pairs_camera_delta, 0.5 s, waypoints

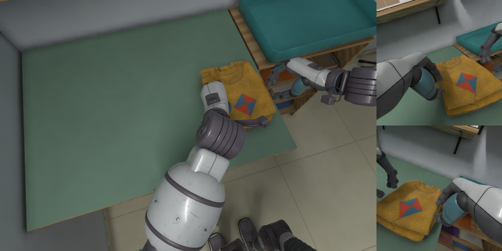R 286 -122 725, -34 33 88, -34 -92 21, 25, tips 21 36 153, 30 81 155, 6 81 154. L 101 -63 696, 23 14 96, 30 93 -21, 25, tips 21 -35 153, 30 -80 154, 6 -81 155. Base. Camera 721, 2 -38 -93

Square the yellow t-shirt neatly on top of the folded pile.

R: position x=-16 y=+50 z=-18 rotation rx=+10.7 ry=+1.4 rz=-6.3 grip=+1 thumb thumb_x=+0 thumb_y=+0 thumb_z=+0 index index_x=+0 index_y=+0 index_z=+0 middle middle_x=+0 middle_y=-1 middle_z=+0 | L: position x=+35 y=+34 z=-10 rotation rx=+5.6 ry=-6.5 rz=+10.1 grip=-1 thumb thumb_x=+0 thumb_y=+0 thumb_z=+0 index index_x=+0 index_y=-1 index_z=+0 middle middle_x=+0 middle_y=+1 middle_z=+0 | base forward=+0 left=+0 turn_left=+0.0
